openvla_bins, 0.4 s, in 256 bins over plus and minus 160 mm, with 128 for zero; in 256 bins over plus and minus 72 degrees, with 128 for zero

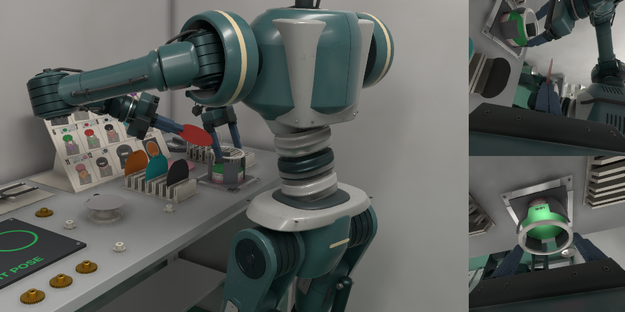R -18 -20 1571, 28 96 10, 50 -24 83, 98. L -145 -69 1404, 91 34 23, 42 -77 -48, 0. Base. Camera 533, 4 -96 -29

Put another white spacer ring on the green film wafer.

127 133 129 126 129 126 218 128 128 128 128 128 128 0 128 128 128
